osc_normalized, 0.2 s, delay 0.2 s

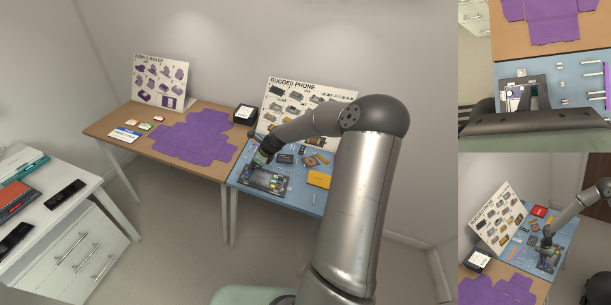R 595 96 40, 15 38 -92, 93 -36 0, 13. Base. Camera 13 156 691, 71 5 -70, 7 -100 0

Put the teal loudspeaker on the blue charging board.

[-0.013, -0.002, -0.005, -0.004, 0.001, -0.021, 0.88, 0.000, 0.000, 0.000]
